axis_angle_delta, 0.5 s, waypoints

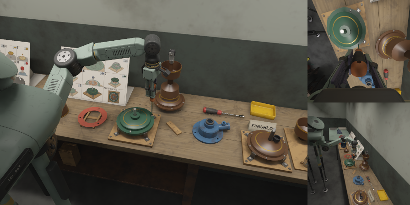R 665 -326 225, 0 0 -100, 97 -22 0, 31. Base. Camera -224 -529 934, 74 16 -65, 22 -98 1

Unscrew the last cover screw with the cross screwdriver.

position: 0.1 0.2 -0.2; rotation: 0.01 0.00 1.00 65.4; gripper: 2.1
base: 0.0 0.0 0.0
